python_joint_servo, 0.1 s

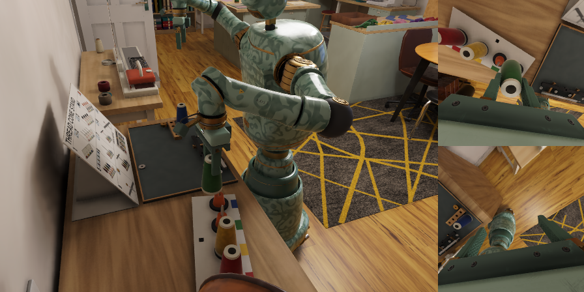R joints 164 76 -126 117 -118 138 -172, 360 -384 295, 0 0 -100, -34 -94 0, 110. L joints 108 81 -83 100 142 -131 76, 429 476 205, 0 -1 -100, 14 -99 1, 40. Torso joints 286. Base. Camera 581 1083 666, -23 -81 -54, -96 26 1
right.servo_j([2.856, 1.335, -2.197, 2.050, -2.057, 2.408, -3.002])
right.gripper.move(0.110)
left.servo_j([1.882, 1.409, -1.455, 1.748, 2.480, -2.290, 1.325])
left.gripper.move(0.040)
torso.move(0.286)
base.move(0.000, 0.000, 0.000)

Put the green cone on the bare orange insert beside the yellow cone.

left.servo_j([1.863, 1.465, -1.443, 1.709, 2.457, -2.294, 1.230])
left.gripper.move(0.001)
